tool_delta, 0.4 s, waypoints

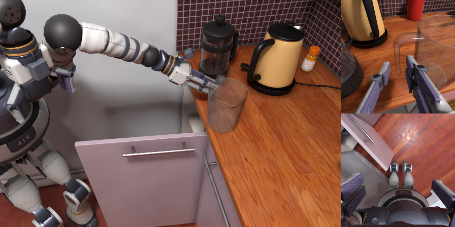R -293 431 459, 0 100 0, -56 0 -83, 120. L 135 570 706, 88 47 -4, -5 0 -100, 30. Camera 1537, 0 71 71, 100 0 0

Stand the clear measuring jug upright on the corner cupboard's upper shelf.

R500500500 L503500533500499500500
